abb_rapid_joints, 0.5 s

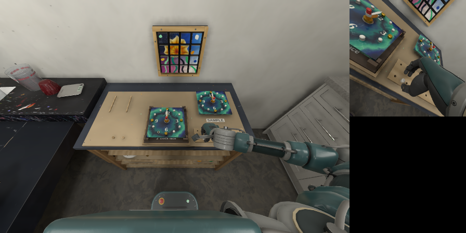R joints 52 65 -88 130 18 -66 82, 417 -171 862, 0 1 -100, 100 0 0, 28, tips 15 25 124, 24 68 125, 7 69 125, -10 41 66, -21 39 59. Torso joints 745. Base. Head 0 54. Camera 126 -5 1456, 59 0 -81, 0 -100 0
MoveAbsJ [51.5,65.3,-87.9,130.4,18.0,-66.2,81.6], vmax, fine, tool0;
g_MoveTo 28.3;
Set_thumb [14.6,25.1,124.4];
Set_index [23.6,68.4,125.4];
Set_middle [6.5,68.5,125.1];
Set_ring [-9.8,40.6,65.9];
Set_little [-21.4,38.6,59.4];
Set_torso [744.6];
Set_base [0.0,0.0,0.0];
Set_head [-0.1,53.9];

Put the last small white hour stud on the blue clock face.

MoveAbsJ [51.5,65.0,-90.2,129.4,15.5,-65.0,84.0], vmax, fine, tool0;
g_MoveTo 22.3;
Set_thumb [15.3,30.1,123.4];
Set_index [23.6,66.4,125.5];
Set_middle [6.5,66.6,125.1];
Set_ring [-9.8,40.6,64.9];
Set_little [-21.0,38.7,58.8];
